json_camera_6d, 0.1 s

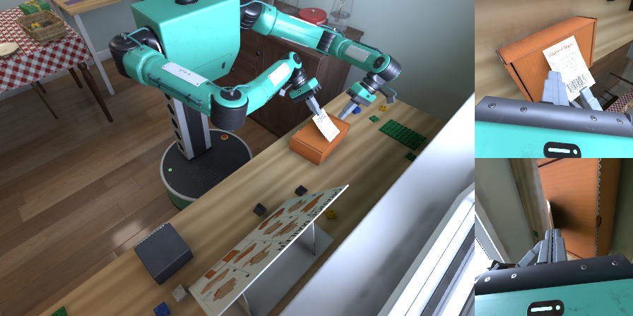R 304 -173 999, 56 81 18, -47 14 87, 0. L 399 -161 1000, -52 70 49, -76 -12 -64, 0. Base. Camera 804, -2 -64 -77
{"right": {"position": [0.304, -0.173, 0.999], "rotation": [-0.679, 0.573, -0.458, -0.470, 0.139, 0.871], "gripper": 0.000}, "left": {"position": [0.399, -0.161, 1.000], "rotation": [0.392, 0.702, -0.594, -0.759, -0.118, -0.640], "gripper": 0.000}, "base": [0.000, 0.000, 0.000]}

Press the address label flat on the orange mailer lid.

{"right": {"position": [0.297, -0.166, 1.018], "rotation": [-0.679, 0.573, -0.458, -0.471, 0.138, 0.871], "gripper": 0.000}, "left": {"position": [0.378, -0.142, 0.998], "rotation": [0.393, 0.701, -0.595, -0.758, -0.119, -0.641], "gripper": 0.000}, "base": [0.000, 0.000, 0.000]}
